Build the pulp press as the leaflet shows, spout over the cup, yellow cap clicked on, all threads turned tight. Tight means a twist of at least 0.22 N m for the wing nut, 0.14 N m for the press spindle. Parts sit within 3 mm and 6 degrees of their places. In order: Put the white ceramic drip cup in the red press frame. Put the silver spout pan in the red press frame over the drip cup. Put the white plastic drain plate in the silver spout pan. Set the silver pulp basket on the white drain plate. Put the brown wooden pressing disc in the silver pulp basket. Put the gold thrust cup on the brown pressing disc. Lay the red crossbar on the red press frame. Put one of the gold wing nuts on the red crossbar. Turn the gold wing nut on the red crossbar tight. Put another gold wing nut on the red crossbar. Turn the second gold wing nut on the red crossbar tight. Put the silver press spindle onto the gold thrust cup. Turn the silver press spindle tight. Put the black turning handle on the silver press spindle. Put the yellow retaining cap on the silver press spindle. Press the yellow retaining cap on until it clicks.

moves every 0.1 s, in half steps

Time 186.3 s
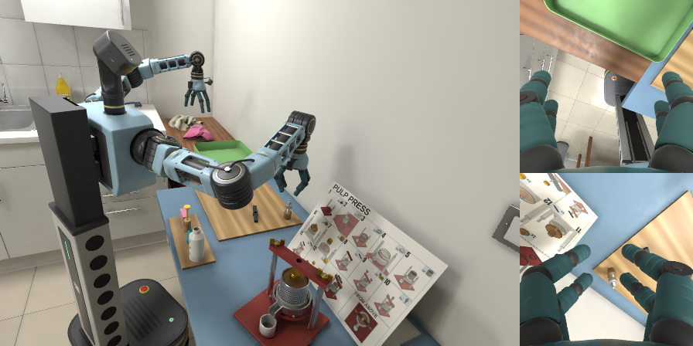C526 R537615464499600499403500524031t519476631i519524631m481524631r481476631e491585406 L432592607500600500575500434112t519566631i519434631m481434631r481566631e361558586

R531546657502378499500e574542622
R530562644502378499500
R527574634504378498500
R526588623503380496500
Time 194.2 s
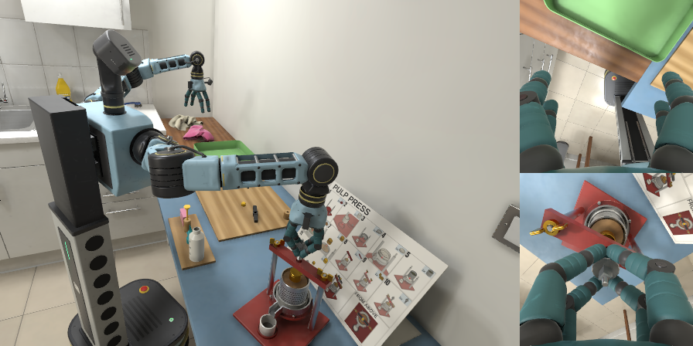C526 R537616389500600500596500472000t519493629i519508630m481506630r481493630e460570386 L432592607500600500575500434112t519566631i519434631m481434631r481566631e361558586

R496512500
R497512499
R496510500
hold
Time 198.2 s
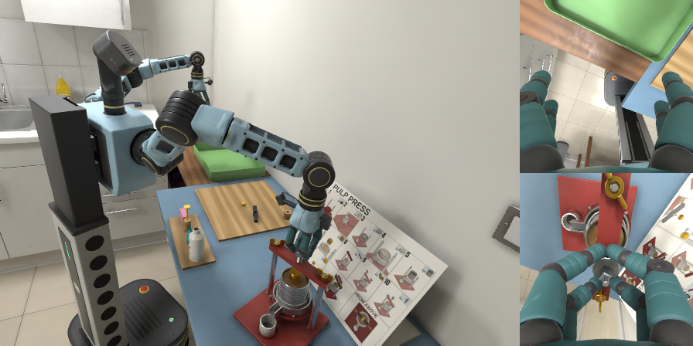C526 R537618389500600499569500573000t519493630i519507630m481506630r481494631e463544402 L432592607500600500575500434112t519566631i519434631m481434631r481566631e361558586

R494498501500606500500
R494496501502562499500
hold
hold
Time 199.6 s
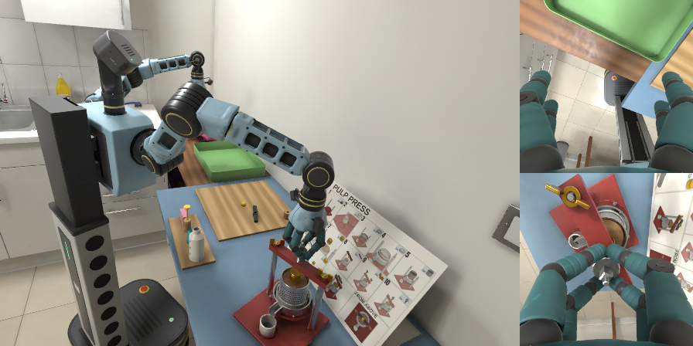C526 R537618389500600500594500534000t519493630i519508630m481506630r481494631e465542406 L432592607500600500575500434112t519566631i519434631m481434631r481566631e361558586

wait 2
R496498500t499506497i500488494m500488494r500512494
R494498501500498500500t499499500i500498498m500498498r500502498
R494498501500494500500t499491501i500507500m500509500r500491500
R495498503500490500500t499489502i500510501m500511501r500489501
R496498502500478500500t499490501i500510501m500512501r500487501
R498498501500460500500i500509501m500509501
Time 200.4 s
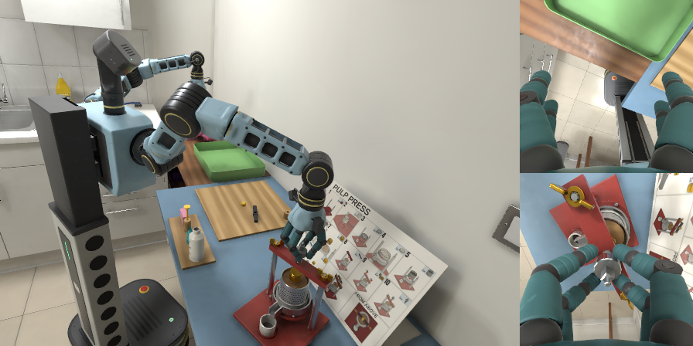C526 R536618389500600500592500538017t518483631i519516631m481516631r481484631e464542406 L432592607500600500575500434112t519566631i519434631m481434631r481566631e361558586

R497498499500426500500t500499500i500503500m500504500r500497500
R497498499502390499500m500500499
R497498499502366499500i500498500m500498500r500501500
R497498499502352499500
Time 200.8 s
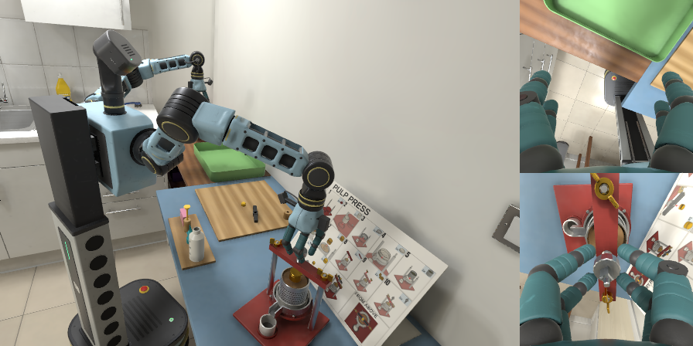C526 R537618389500600500564500577021t518481631i519519631m481519631r481481631e463544402 L432592607500600500575500434112t519566631i519434631m481434631r481566631e361558586

R497498499500348500500r500501500
R498498501500348500500
R498498501500348500500e492538466
R498498501500348500500
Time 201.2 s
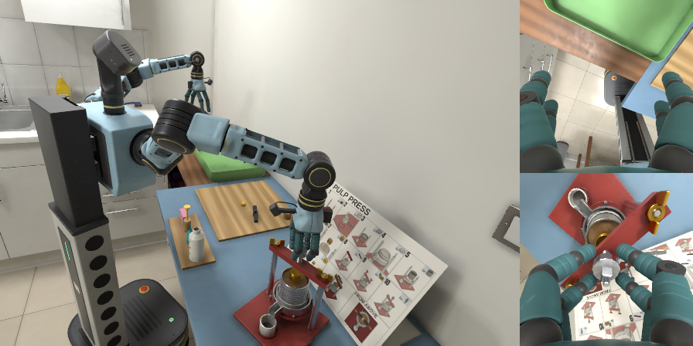C526 R537618389500600500489500599020t518482631i519518631m481518631r481482631e461549397 L432592607500600500575500434112t519566631i519434631m481434631r481566631e361558586

R497498499499346498500
R497498499499346498500
R496498500500346500500
R496498502500346500500
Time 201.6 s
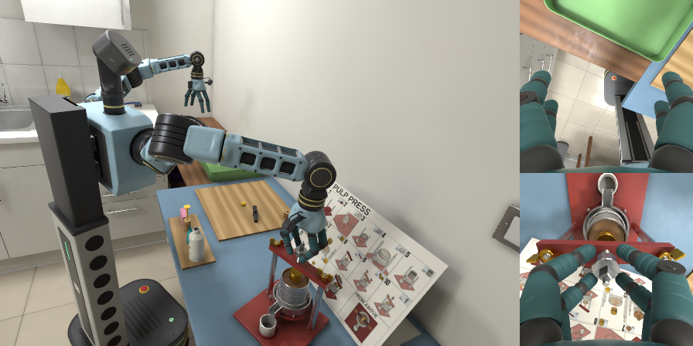C526 R537618389500600500420500560020t518482631i519518631m481518631r481482631e460555393 L432592607500600500575500434112t519566631i519434631m481434631r481566631e361558586

R496498502500346500500
R497498499500348500500
R497498499500348500500
R497498499500348500500e502532486
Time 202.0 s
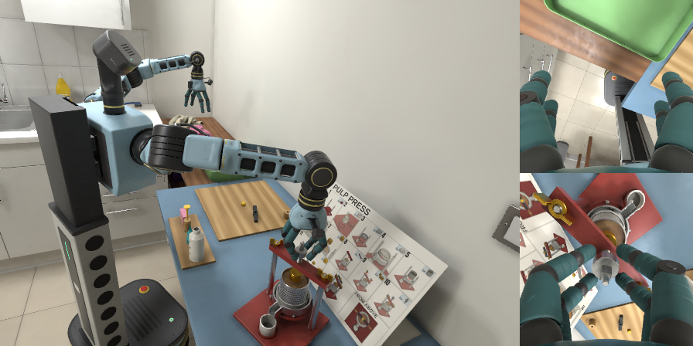C526 R537618389500600500402500482020t518482631i519518631m481518631r481482631e460559390 L432592607500600500575500434112t519566631i519434631m481434631r481566631e361558586

R497498499502346499500
R497498499502346499500
R497498499502346499500
R496498500500346500500
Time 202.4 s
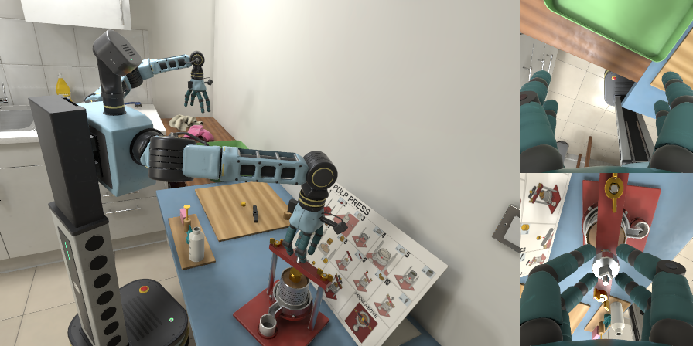C526 R537618389500600500437500422020t518482631i519518631m481518631r481482631e460563388 L432592607500600500575500434112t519566631i519434631m481434631r481566631e361558586

R496498502500346500500
R496498502500346500500
R498498501500346500500e503524492
R497498499500348500500
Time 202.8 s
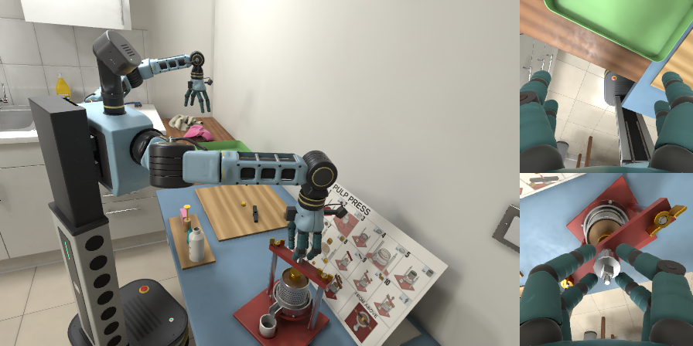C526 R536618389499600500515500401020t518482631i519518631m481518631r481482631e460566387 L432592607500600500575500434112t519566631i519434631m481434631r481566631e361558586

R497498499502348499500
R497498499502354499500
R497498499500392500500
R497498499500436500500
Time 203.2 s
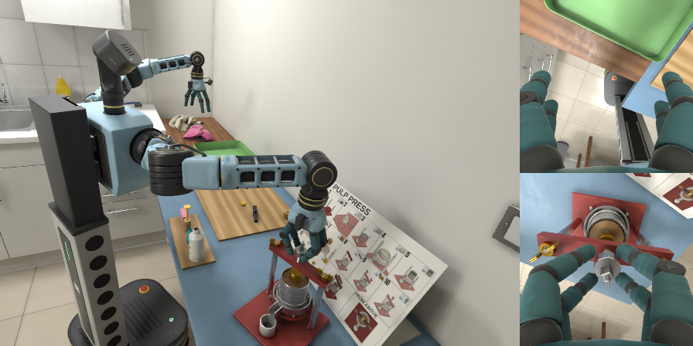C526 R537618389500600500581500441020t518482631i519518631m481518631r481482631e460569386 L432592607500600500575500434112t519566631i519434631m481434631r481566631e361558586

hold
hold
hold
hold
Rt500505500i500495500m500494500r500505500
